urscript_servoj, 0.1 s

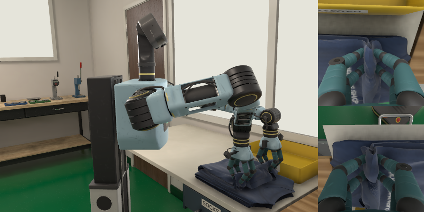R joints 107 3 -125 95 -75 57 134, 411 16 83, 2 -3 -100, -62 78 -3, 11, tips 18 -12 131, 19 14 132, -19 14 132, -19 -14 131. L joints 77 27 -88 71 -100 81 -7, 563 139 83, 3 -2 -100, 62 -78 3, 11, tips 18 10 131, 19 -16 132, -19 -15 131, -19 12 131. Torso joints 716. Base. Camera 176 -928 532, -8 98 -16, 100 8 -3
servoj([1.8615, 0.0598, -2.1786, 1.6601, -1.3121, 1.0021, 2.3396]) # right
rq_move(231) # right
set_thumb([0.018, -0.012, 0.131]) # right
set_index([0.019, 0.014, 0.132]) # right
set_middle([-0.019, 0.014, 0.132]) # right
set_ring([-0.019, -0.014, 0.131]) # right
servoj([1.3459, 0.4708, -1.5336, 1.2454, -1.7451, 1.4089, -0.1157]) # left
rq_move(231) # left
set_thumb([0.018, 0.010, 0.131]) # left
set_index([0.019, -0.016, 0.132]) # left
set_middle([-0.019, -0.015, 0.131]) # left
set_ring([-0.019, 0.012, 0.131]) # left
set_torso([0.716])
set_base([0.000, 0.000, 0.0000])

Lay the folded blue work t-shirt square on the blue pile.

servoj([1.8946, 0.0417, -2.1788, 1.6738, -1.3186, 1.0290, 2.3703]) # right
rq_move(255) # right
set_thumb([0.018, 0.001, 0.126]) # right
set_index([0.019, -0.007, 0.123]) # right
set_middle([-0.019, -0.005, 0.123]) # right
set_ring([-0.019, 0.004, 0.123]) # right
servoj([1.3501, 0.5000, -1.5149, 1.2845, -1.7393, 1.3891, -0.1106]) # left
rq_move(255) # left
set_thumb([0.018, -0.003, 0.126]) # left
set_index([0.019, 0.004, 0.123]) # left
set_middle([-0.019, 0.003, 0.124]) # left
set_ring([-0.019, -0.006, 0.123]) # left
set_base([0.000, 0.000, -0.0006])
